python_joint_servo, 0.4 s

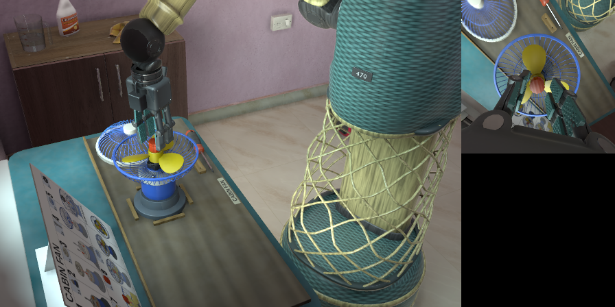R joints 144 -8 -5 95 12 -52 164, 778 -195 215, -5 0 -100, -16 99 0, 41. Torso joints 556. Camera 1384 551 864, -61 -53 -59, -66 75 2
arm.servo_j([2.514, -0.142, -0.089, 1.663, 0.208, -0.916, 2.857])
arm.gripper.move(0.041)
torso.move(0.556)

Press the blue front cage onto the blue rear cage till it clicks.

arm.servo_j([2.575, -0.050, -0.094, 1.729, 0.097, -0.887, 2.634])
arm.gripper.move(0.059)
